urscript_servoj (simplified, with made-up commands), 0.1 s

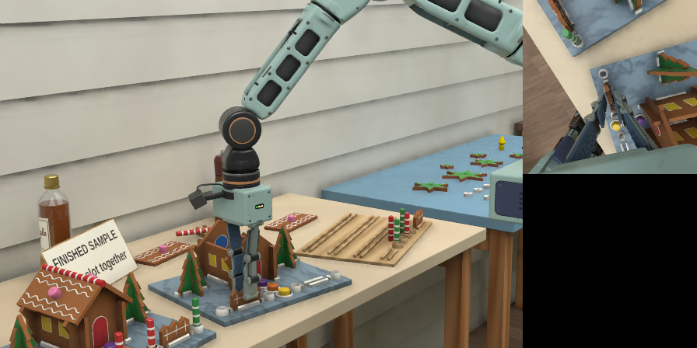R joints -34 55 9 87 -12 39 -30, 459 360 51, 0 0 -100, 98 -22 0, 18. Torso joints 449. Base. Camera -417 1389 549, 61 -76 -22, -78 -62 -3
servoj([-0.5920, 0.9639, 0.1562, 1.5097, -0.2018, 0.6826, -0.5151])
rq_move(222)
set_torso([0.449])
set_base([0.000, 0.000, 0.0000])

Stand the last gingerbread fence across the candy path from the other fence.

servoj([-0.5650, 0.8864, 0.1701, 1.5574, -0.1990, 0.7139, -0.5384])
rq_move(215)
